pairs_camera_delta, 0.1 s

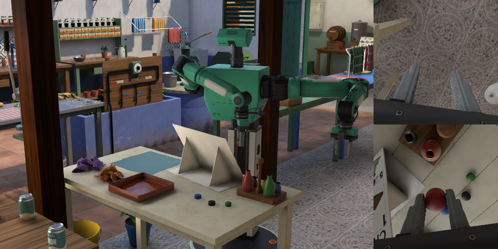R 254 86 2260, 0 97 25, 12 24 -96, 28. L 719 132 2214, 1 97 25, 82 13 -56, 44. Base. Camera 887, -1 -97 -24

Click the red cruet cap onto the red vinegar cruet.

R: position x=+27 y=+30 z=+14 rotation rx=-0.1 ry=+0.0 rz=-0.2 grip=-27 | L: position x=+0 y=+0 z=+0 rotation rx=+0.1 ry=-0.1 rz=+0.0
